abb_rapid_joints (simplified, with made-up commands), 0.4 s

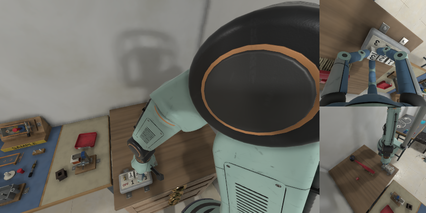R joints -32 13 139 -1 20 -56, 274 185 63, 4 7 -100, 1 100 7, 22, tips 0 -16 144, 18 8 145, -19 8 145. Torso joints 316. Base. Camera 47 184 672, 68 -23 -70, -31 -95 0
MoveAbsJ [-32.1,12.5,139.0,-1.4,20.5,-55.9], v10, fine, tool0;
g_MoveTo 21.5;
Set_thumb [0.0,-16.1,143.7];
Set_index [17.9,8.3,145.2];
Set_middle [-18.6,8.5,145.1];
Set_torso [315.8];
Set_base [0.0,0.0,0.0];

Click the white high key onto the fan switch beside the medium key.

MoveAbsJ [-32.1,13.3,139.3,-1.4,19.4,-55.9], v20, fine, tool0;
g_MoveTo 6.6;
Set_thumb [0.0,-11.4,141.6];
Set_index [0.9,5.3,137.2];
Set_middle [-2.6,5.3,138.1];
Set_base [-0.2,0.0,0.0];
